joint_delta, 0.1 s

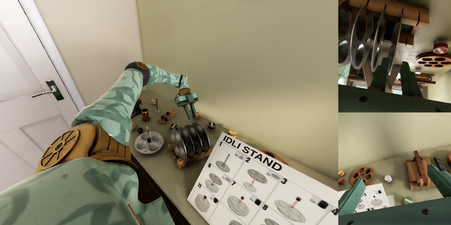R joints 29 110 19 135 -105 65 28, 441 -296 454, 85 18 -50, 22 -98 1, 110. L joints -55 122 33 60 -51 105 28, 497 428 174, -10 -70 -71, 99 -15 1, 22. Torso joints 283. Base. Head 59 34. Camera 135 76 537, 43 70 -56, 85 -52 0

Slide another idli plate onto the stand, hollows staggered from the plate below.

R499500500500500500500500 L496498503509507484509500 B500500500 E500500
